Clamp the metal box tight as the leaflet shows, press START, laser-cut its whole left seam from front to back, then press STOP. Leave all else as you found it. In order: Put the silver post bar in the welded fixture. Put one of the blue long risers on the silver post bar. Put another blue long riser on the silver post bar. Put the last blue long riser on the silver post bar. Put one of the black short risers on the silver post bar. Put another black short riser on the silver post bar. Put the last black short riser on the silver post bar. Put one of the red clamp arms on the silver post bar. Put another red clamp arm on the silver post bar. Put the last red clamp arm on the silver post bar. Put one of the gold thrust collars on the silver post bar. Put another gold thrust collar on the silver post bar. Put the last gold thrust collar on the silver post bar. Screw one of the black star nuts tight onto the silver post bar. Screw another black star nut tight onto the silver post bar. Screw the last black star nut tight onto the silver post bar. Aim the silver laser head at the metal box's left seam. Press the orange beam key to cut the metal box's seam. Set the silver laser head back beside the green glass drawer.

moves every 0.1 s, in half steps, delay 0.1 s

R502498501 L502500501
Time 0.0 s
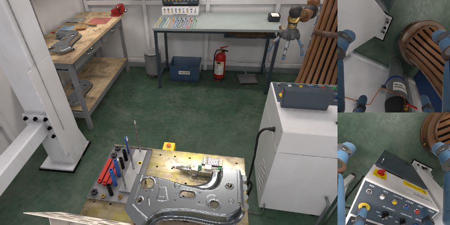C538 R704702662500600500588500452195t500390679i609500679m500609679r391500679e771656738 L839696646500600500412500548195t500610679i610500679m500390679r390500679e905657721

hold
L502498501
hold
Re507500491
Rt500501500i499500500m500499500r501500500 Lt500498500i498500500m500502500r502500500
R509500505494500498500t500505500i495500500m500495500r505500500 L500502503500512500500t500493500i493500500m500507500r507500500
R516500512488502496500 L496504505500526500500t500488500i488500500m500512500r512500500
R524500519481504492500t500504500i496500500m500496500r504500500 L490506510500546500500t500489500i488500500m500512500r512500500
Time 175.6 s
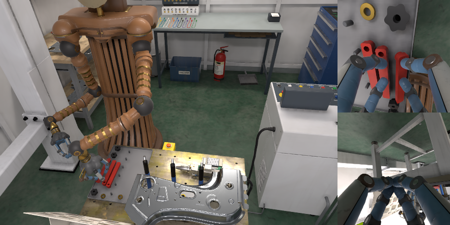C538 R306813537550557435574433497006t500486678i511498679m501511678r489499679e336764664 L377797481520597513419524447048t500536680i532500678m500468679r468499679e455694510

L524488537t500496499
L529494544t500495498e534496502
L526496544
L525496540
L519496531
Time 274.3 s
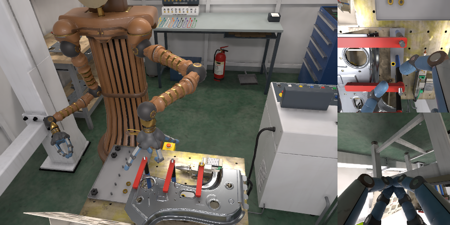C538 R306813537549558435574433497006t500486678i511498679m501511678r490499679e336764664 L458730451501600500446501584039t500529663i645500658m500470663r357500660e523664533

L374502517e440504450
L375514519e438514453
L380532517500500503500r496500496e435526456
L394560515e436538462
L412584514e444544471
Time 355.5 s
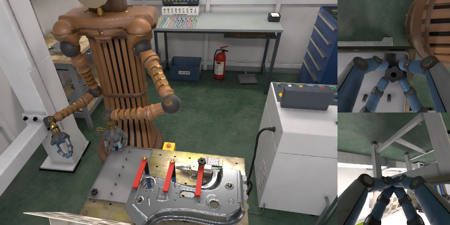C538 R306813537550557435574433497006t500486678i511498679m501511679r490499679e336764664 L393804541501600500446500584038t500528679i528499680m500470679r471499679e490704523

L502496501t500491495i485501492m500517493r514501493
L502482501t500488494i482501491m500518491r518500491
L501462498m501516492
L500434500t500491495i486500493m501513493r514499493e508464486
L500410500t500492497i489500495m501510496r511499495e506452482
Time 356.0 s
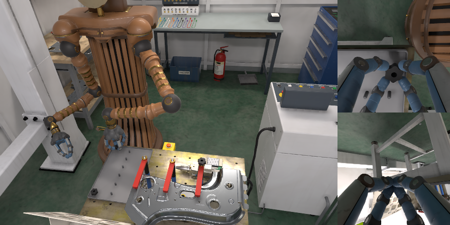C538 R306813537550557435574433497006t500486678i511498679m501511679r490499679e336764664 L393798541500600500446500584035t500527678i526500678m499473678r472500678e491700521

L500388500t500492496i488501494m501511495r512499494e508444481
L502374501t500491495i486501493m501514494r514500493e506438479
L500366503t500489494i484501492m501516492r516500492e505432478
L499364502e502430478
L500364500r516500492e501426480
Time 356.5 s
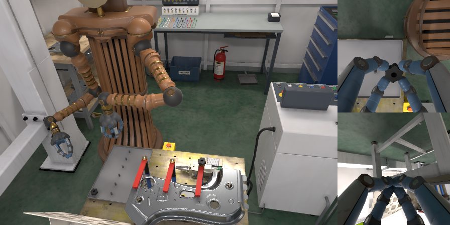C538 R306813537550557435574433497006t500486678i511498679m501511679r490499679e336764664 L393765541500600500446500584035t500527678i527500678m500473678r472500678e493682516

L504366498e500424484
L514370488e515424494
L528376474501496498500e538424507
L553400453501476498500e567440528
L576428433501456498500e592458548
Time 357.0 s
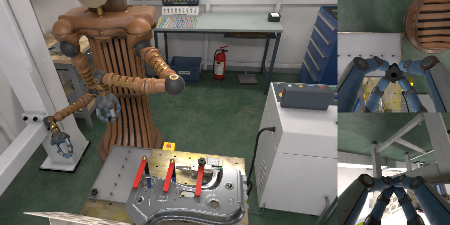C538 R306813537550557435574433497006t500486678i511498679m501511679r490499679e336764663 L398730537500600499443500582035t500527678i527500678m500473678r472500678e502662517

L593460418503448500500e600478564
L599482410500448500500e599492571
L600494409500448500500t500491496i486502493m500513494r513500493e585498570
L599500410500450497500t500490495i484502492m500515493r515500492e568502562
Re498498499 L598498409498452499500t500489495m500516493r516500492e558500556
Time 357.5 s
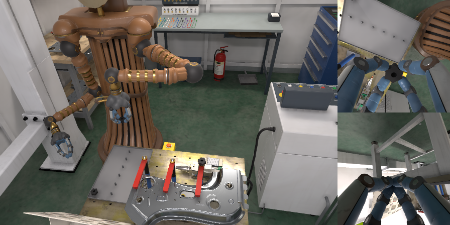C538 R306813537550557435574433497006t500486678i511498679m501511679r490499679e336764664 L423722513499600501411499547035t500527678i527500678m500473678r472500678e527660536

L598500409498452499500e547498550
L599500410498450499500e539500544
Re500498497 L599496410497450498500e528496535
L599498410497450498500e522496527
L599500410498452499500e515496520
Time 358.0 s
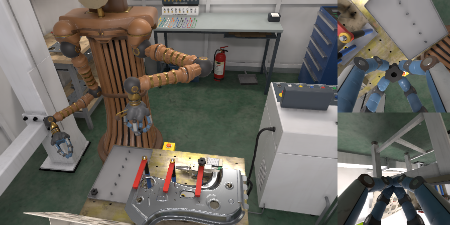C538 R306813537550558435574433497006t500486678i511498679m501511679r490499679e336764664 L451722488499600501400499502035t500527678i527500678m500473679r472500678e537660547

L598500409498452499500e508500512
Re498500499 L598498409497452498500e502498501
L594500414498452496500e497494495
L589500420498456496500e492496488
L571494433497464498500
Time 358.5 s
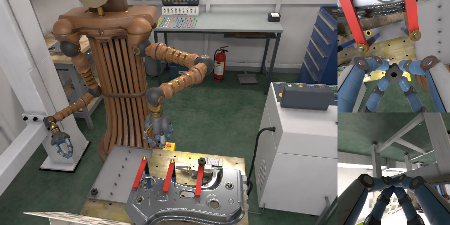C538 R306813537550558435574433497006t500486678i511498679m501511679r490499679e336764664 L478723464499600502409500457035t500527678i527500678m500473679r472500678e537659548

L551498451497474498500
L531498471497484498500
L517498485498490499500
L507498495t500491496i486502493m501513494r513501494
Lt500492496i489502494m501510495r510501495
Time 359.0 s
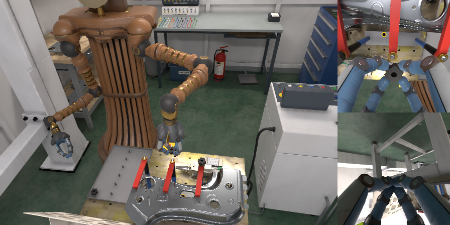C538 R306813537550558435574433497006t500486678i511498679m501511679r490499679e336764664 L489723453499600501419500441035t500527678i527500678m500473679r472500678e536659546

hold
L499498502498500499500
Li489502495m501510496
hold
hold
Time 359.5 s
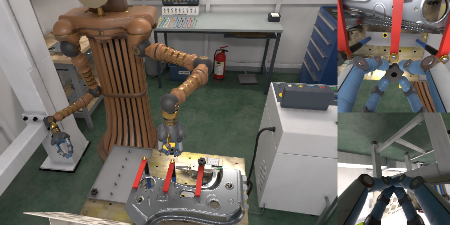C538 R306813537550558435574433497006t500486678i511498679m501511679r490499679e336764664 L489723453500600500419500441035t500528678i527501678m500473678r472501678e536659546

hold
L497504498500490500500
L497512495500482500500
L496518492500478500500t500491496i488502494m500511495r512501495e492508491
L496518492498476499500t500490495i486502493m500513494r513501494e493504492
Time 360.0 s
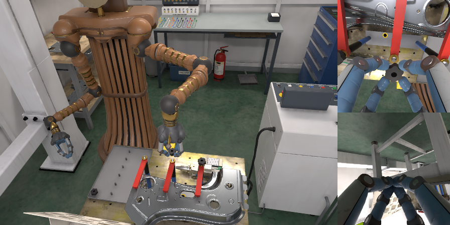C538 R306813537550558435574433497006t500486678i511498679m501511679r490499679e336764664 L489725452500600501425500434035t500528678i527501678m500473679r472501678e535661545

L498518496498484499500t500489494i484502492m500514493r515501493
L497518500t500488494i483502492m501515492r516501492
L499514502t500490495i486502494m501512494r513501494
L499512502t500492496i489502495m501509496r511501495
L499510502
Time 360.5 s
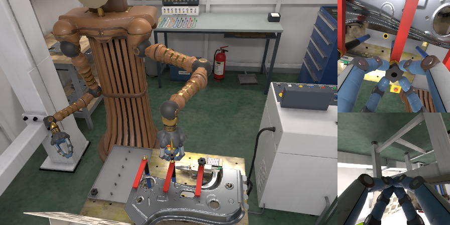C538 R306813537550558435574433497006t500486678i511498679m501511679r490499679e336765664 L489731451500600500431500427035t500528678i527501678m500474678r472501678e534663544

L498508503
L498504503
hold
Lt500491496i488503494m500510495
Li489503495m500509496
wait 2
L496496502
L496494502
Li488503494m501510495
Lt500489495i486503493m501512494r513501494
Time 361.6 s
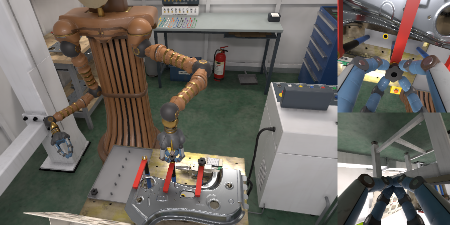C538 R306813537550558435574433497006t500486678i511498679m501511679r490499679e336765664 L488732451500600500431500427035t500528678i527501678m500473678r472501678e534664544

Lt500488495i484503492m500514494r515501493
Lt500488494i483502491m500515493r516501492
L498496503500508500500t500491496i488502494m500510496r511501495
L498498503500532500500t500490496i487502494m500511496r512501495
L498498503500558500500t500491496i489503495m500509496r510501495e497494495
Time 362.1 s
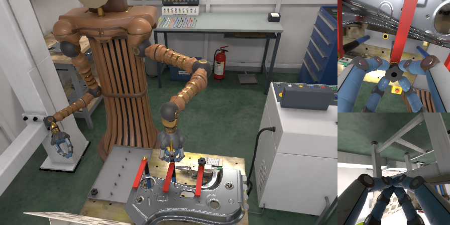C538 R306813537550558435574433497006t500486678i511498679m501511679r490499679e336765664 L488732451500600500424500435035t500528678i527501678m500473679r472501678e534664544

L496498502500578500500t500490495i487503494m500511495r512501494
L496498502500590500500t500489495i485503493m500513494r514501494e498496499
L498498503500592500500t500488494i483503492m500515493r516502493
L498498503500594500500e497498495
L498498503502594501500r516502492
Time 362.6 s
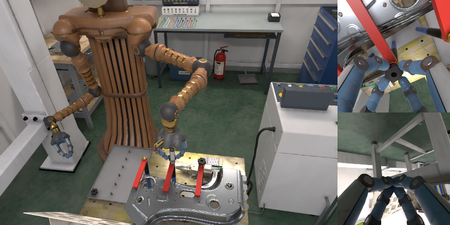C538 R306813537550558435574433497006t500486678i511498679m501511679r490499679e336764664 L488732451500600500401500513035t500527678i527501678m500473679r472501678e534663544

L498496503502594501500e498496499
L496496505500592500500
L496496505500592500500e498498499
L496496505500594500500
L498496503500594500500e497498495
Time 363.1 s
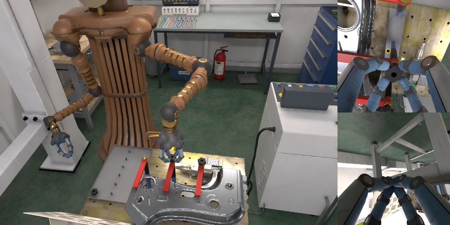C538 R306813537550558435574433497006t500486678i511498679m501511679r490499679e336764664 L488732451500600500448500585035t500527678i527501678m500473679r473501678e534662544

L498496503502594501500
L498496503502594501500e498494499
L498496503500594500500
L498496503500592500500
L499496504500592500500e497496495
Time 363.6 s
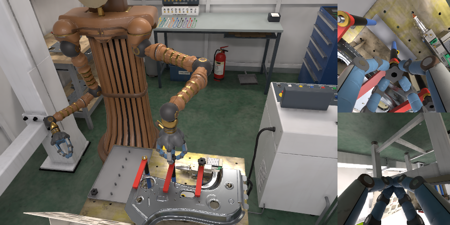C538 R306813537550558435574433497006t500486678i511498679m501511679r490499679e336764664 L488732451500600500535500594035t500527678i526501678m499473679r472501678e534662544

L499496504500594500500
L498496503500594500500e498498499
L498496503500594500500
L498496503500594500500i484504492m502514493r516500492e497494495
L499496502500592500500
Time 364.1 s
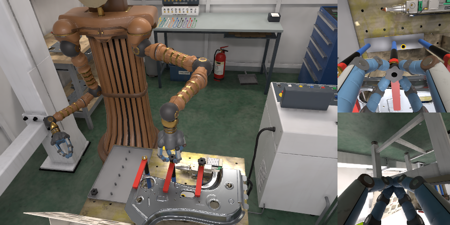C538 R306813537550558435574433497006t500486678i511498679m501511679r490499679e336764664 L488733451500600500595500531035t500528678i526501678m499474679r472502678e534660544

L499496502500592500500
L499496502500594500500e498496499
L498496503500594500500
L498496503500594500500
L499496502500594500500e498496499
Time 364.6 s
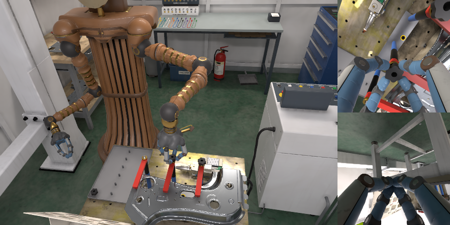C538 R306813537550558435574433497006t500486678i511498679m501511679r490499679e336765664 L488733451500600501583500445035t500528678i527501678m500474678r472501678e534660544

L499496502500594500500
L498496503500592500500
L498496503499592502500e500500500
L496496502499594502500
L496496502500588500500e498496499
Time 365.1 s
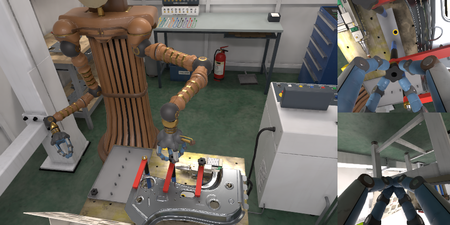C538 R306813537550558435574433497006t500486678i511498679m501511679r490499679e336764664 L488733451500600500509500400035t500528678i527501678m500474678r473501678e535660544

L496496502500574500500
L496494502500552500500
L496496502500524500500
hold
hold
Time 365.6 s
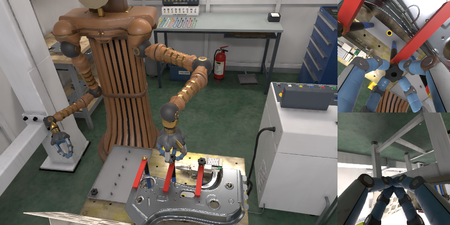C538 R306813537550558435574433497006t500486678i511498679m501511679r490499679e336765664 L488733451500600501469501405035t500528678i527501679m500473679r473501678e534660544

Lt500489495i485503493m500512495r513501494
Lt500496498i494501497m500505498r506500498
Lt500501500i501500500m500499500r499500500
L496496502500494500500r499500500
L498496503500472500500t500502500i501500500m500499500r498500500
L499496502500446500500t500502500i501500500m499498500r498500500e498498499
L499498502500426500500i501500499m499499499
L498498503498414499500m499499499e498502499
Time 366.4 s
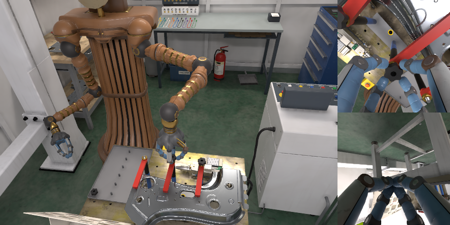C538 R306813537550557435574433497006t500486678i511498679m501511679r490499679e336764664 L488732451500600501497501400041t500531678i531502679m501470679r470501678e534659544

L498498503498408499500
L499498502500408500500t500499500e498502499
L499500502500408500500
L499498502500408500500t500500499i501499500m500498500e498502499
L498496503500408500500t500501500r499500500
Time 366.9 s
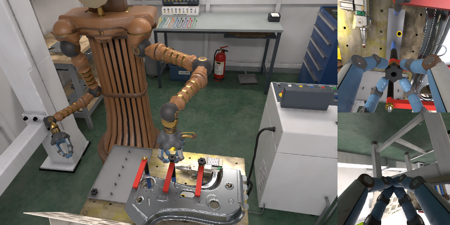C538 R306813537550558435574433497006t500486678i511498679m501511679r490499679e336764664 L488733451500600500575500434041t500530678i531502678m500470678r470501678e534660544

L499498504500408500500e497502495
L498498503500410500500
L499498502500410500500r499499500e497498495
L499498502500408500500t500501500i500499500
L499498502500408500500
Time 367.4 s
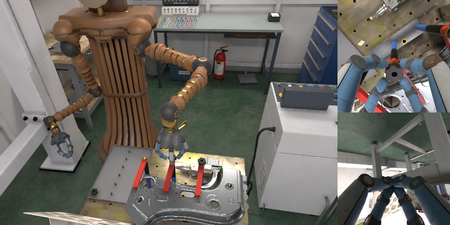C538 R306813537550558435574433497006t500486678i511498679m501511679r490499679e336765664 L488733451500600500599500516044t500532678i532501678m500468678r469500678e535660544

L499496502500410500500e495502493
L498498503500410500500
L498498503500408500500e498504499
L499500502500408500500
L499496502500408500500e497498495
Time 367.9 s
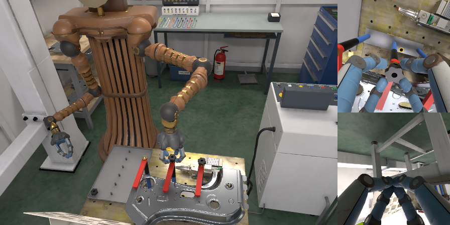C538 R306813537550557435574433497006t500486678i511498679m501511679r490499679e336764664 L488733451500600500550500586045t500532678i532500678m500468678r468500678e534662544

Ri495499498 L499498502500408500500
L499496502500410500500
L498498503500410500500e498502499
L499498502500408500500
Ri496499497r505501497 L499496502500408500500
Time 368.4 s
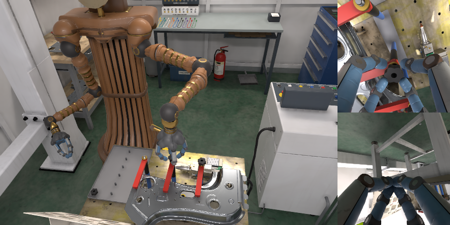C538 R306813537550558435574433497006t500486678i511498679m501511679r490499679e336765664 L488733451500600500466500594045t500532678i532500678m500468678r468500678e534662544

L498498503500408500500e498502499
L500498503500410500500
L500498503500410500500
Rr504501498 L498498503500408500500e498506499
Ri496500498 L498498503501408498500
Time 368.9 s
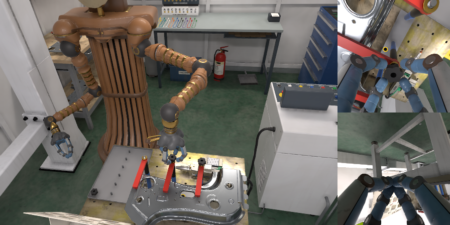C538 R306813537550557435574433497006t500486678i511498679m501511679r490499679e336764664 L488733451499600500406499533045t500532678i532500678m500468678r468500678e534663544

L498498503500408497500e498500499
L499498502498408499500
L499496502500412500500
L498498503500422500500e497506498
L498500503500436500500
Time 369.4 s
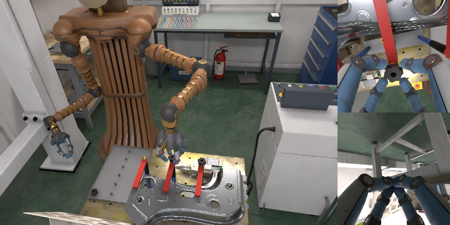C538 R306813537549558435574433497006t500486678i511498679m501511679r490499679e336764664 L488733451500600501414500450045t500532678i532500678m500468678r468500678e534665544

L499498502498464499500
L499498502498488499500
hold
hold
L499496502500502500500t500499500i499500500m500501500r501500500
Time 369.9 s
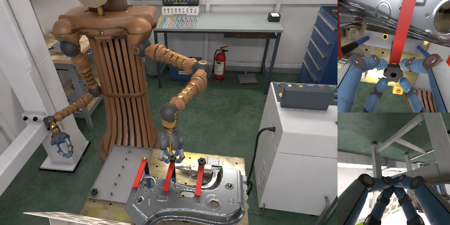C538 R306813537550558435574433497006t500486678i511498679m501511679r490499679e336764664 L488733451500600500428500431045t500532678i532500678m500468678r468500678e534665544

Lt500496500i496500500m500504500r504500500
hold
Lt500496500i496500500m500504500r504500500
Lt500496500i501500500m500504500r504500500
L498498503500504500500t500501500i501500500m500499500r501500500
